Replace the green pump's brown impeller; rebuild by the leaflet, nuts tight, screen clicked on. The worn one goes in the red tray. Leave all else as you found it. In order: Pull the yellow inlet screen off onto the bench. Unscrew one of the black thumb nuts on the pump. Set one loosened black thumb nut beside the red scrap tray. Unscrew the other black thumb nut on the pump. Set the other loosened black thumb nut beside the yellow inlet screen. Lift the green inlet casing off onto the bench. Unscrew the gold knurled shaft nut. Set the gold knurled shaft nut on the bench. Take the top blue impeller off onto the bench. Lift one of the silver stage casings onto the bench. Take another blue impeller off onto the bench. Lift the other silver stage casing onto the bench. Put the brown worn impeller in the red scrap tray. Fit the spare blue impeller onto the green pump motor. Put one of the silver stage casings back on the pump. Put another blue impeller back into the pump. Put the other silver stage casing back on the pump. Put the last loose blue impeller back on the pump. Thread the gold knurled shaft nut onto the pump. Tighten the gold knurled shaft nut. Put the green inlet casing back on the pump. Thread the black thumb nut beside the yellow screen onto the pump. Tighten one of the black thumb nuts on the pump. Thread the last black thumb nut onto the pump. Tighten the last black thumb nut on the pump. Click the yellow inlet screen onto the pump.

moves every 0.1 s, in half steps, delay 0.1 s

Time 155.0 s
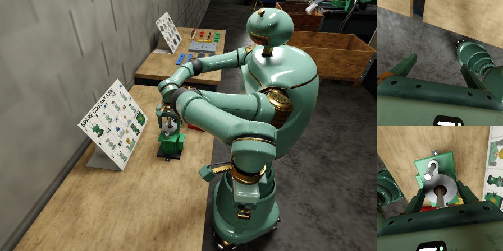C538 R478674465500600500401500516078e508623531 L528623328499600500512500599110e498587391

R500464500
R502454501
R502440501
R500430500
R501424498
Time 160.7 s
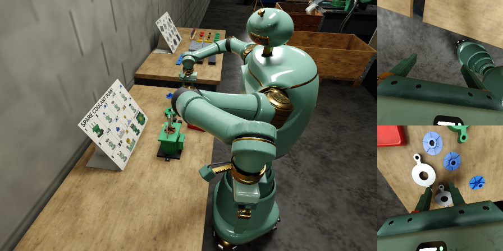C538 R500685576499600500401499516042e566617604 L528623329499600500512500599110e498587391

R478448384
R478448384
R480448385
R479448387
R477448386
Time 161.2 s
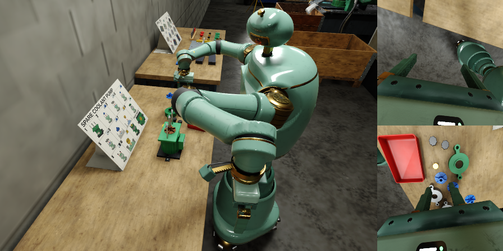C538 R495673547500600500401500516042e546618595 L528623329499600500512500599110e498587391

R478448384
R480448385
R479448387
R479448387
R478450384
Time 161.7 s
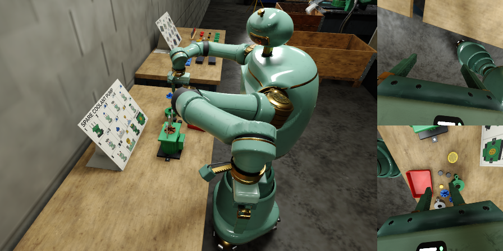C538 R488657513500600500401500516042e523613575 L527623329499600500512500599110e498587391

R479456382500500500500
R477468380
R477480381
R478494393
R482510410
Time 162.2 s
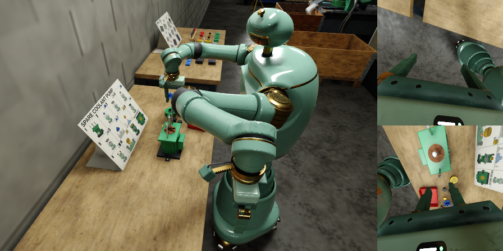C538 R481647480501600501401501516042e508606545 L527623328499600500512500599110e498587391

R488536441
R494562469
R496582490
R498588499
R499576502
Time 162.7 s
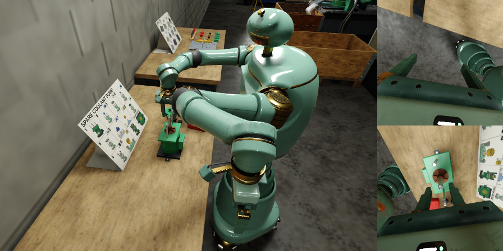C538 R479659465501600501401500516042e507612531 L527623328499600500512500599110e498587391

R501556503
R502538501
R500524500
R500512500
hold
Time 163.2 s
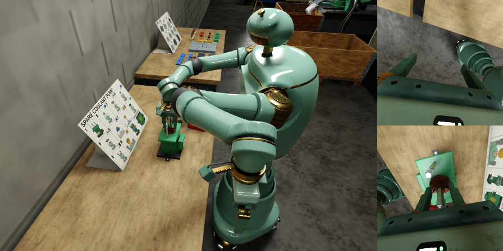C538 R478673465500600500401500516042e508622531 L528623328499600500512500599110e498587391

hold
R502498501
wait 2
R502498501500500500460
R502498501500500500460
R500500500500500500473
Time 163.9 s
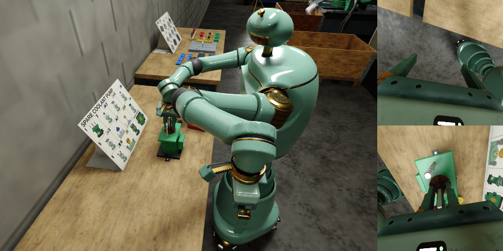C538 R479674466500600500401500516022e508622532 L527623328499600500512500599110e498587391

R500500500
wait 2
R502498501
R502490501
R500478500
R500466500
R502456501
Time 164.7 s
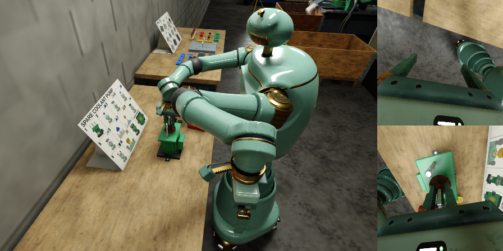C538 R478671466500600500401500516022e508620532 L527623328499600500512500599110e498587391

R502442501
R500432500
R500426500
R502426501
R507428505
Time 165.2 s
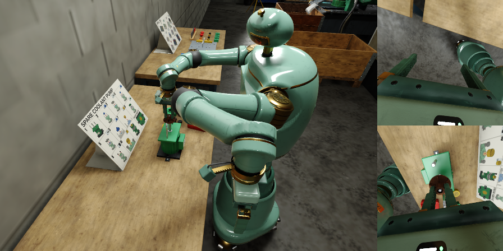C538 R478655466500600500401500516022e507610532 L528623328499600500512500599110e498587391

R512434514
R526454535
R543476557
R558498579e513518586
R567518592
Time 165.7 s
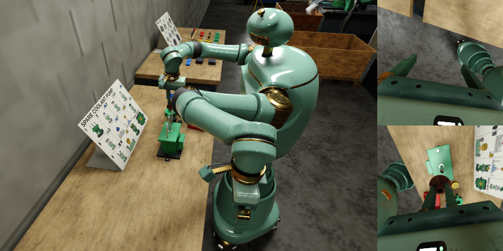C538 R484641473499600500401499516022e508601540 L527623328499600501512500599110e498587391

R567544592
R562568585
R556584578
R556590574
R554592571
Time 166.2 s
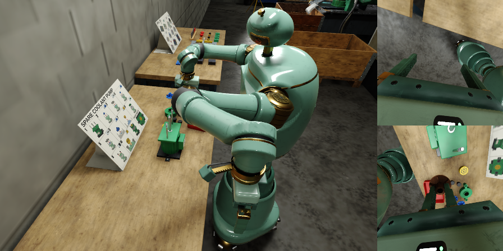C538 R500655496500600500401500516022e516614565 L528623328499600501512499599110e498587391

R553590570
R553590570
R551588569
R549582564
R542570555
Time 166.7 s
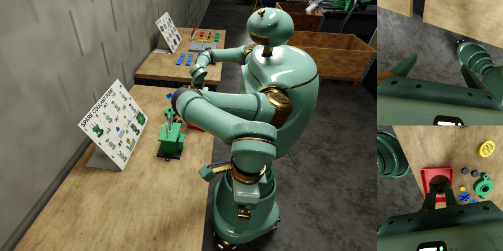C538 R514680515500600500401500516022e535628585 L528623329499600501512500599110e498587391

R529550539
R518530525
R508514512
hold
hold
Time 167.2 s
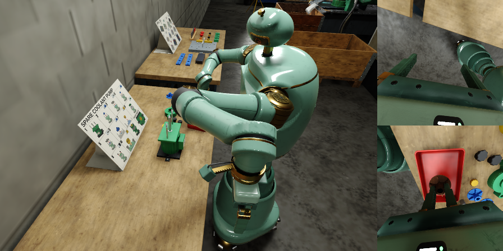C538 R521692525500600500401500516022e548632592 L528623329499600500512500599110e498587391

hold
hold
R498510499
R496522498
R496540498
R498552499
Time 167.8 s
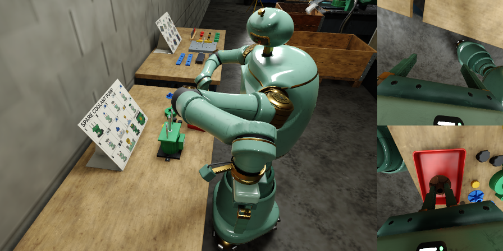C538 R521695524500600500401500516022e548633592 L528623329499600500512500599110e498587391

R502546501
R502532501
R500522500
R500516500
R500510500
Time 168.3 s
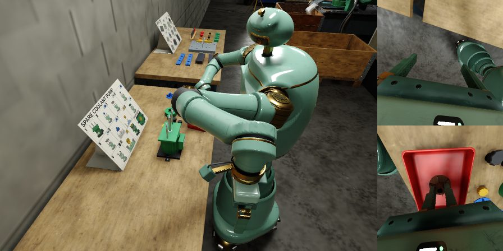C538 R521706524500600500401500516022e549638590 L528623329499600500512500599110e498587391

hold
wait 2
R500502500
R500498500500500500520
hold
hold
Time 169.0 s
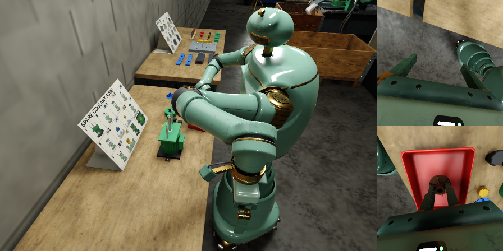C538 R521706524500600500401500517041e549639590 L528623329499600500512500599110e498587391

hold
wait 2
R502486501
R502474501
R499464502
R494460508
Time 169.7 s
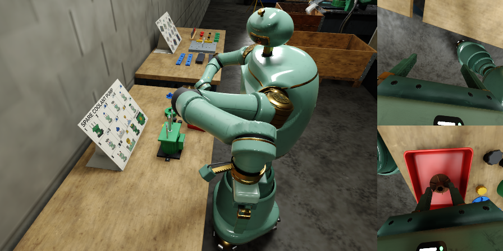C538 R521703524500600500401500516042e549637590 L528623329499600500512500599110e498587391

R482472527
R468488549
R453498574
R439498592
R433498602
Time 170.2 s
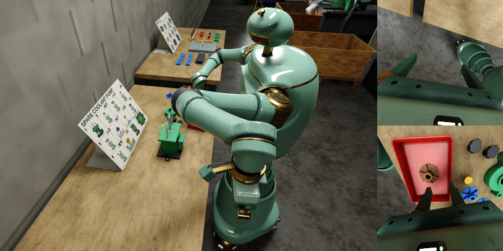C538 R515697532500600500401500516042e553631595 L528623328499600500512500599110e498587391

R431498605
R431498605501502503500
R431498605
R431500605e487484499
R431500605500502500500
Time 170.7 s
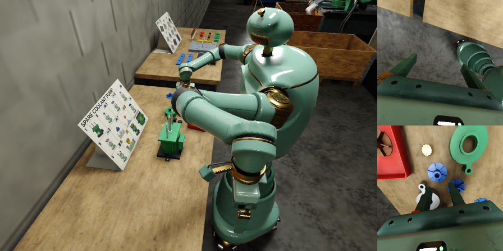C538 R495697563500600500401500517042e556626598 L528623329499600500512500599110e498587391

R431498605
R433498602
R440498590
R452500573
R466502549
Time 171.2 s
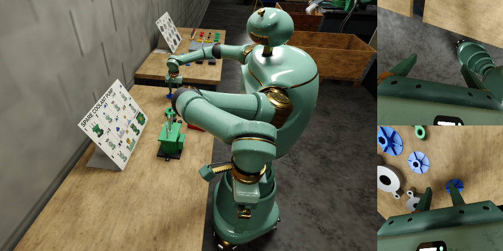C538 R478697589501600499402501518042e547624594 L528623329499600500512500599110e498587391

R483504525
R493504510504500502500
hold
hold
hold
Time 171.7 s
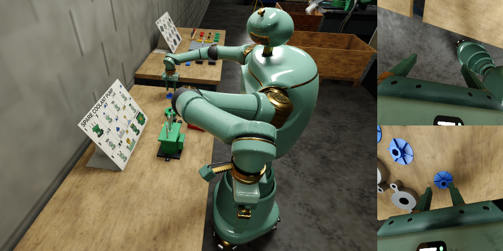C538 R472698598500600500402500518042e542625591 L528623329499600500512500599110e498587391

R500498500
hold
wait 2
R497508501500506500500
R493518501500510500500
R490530502500516500500
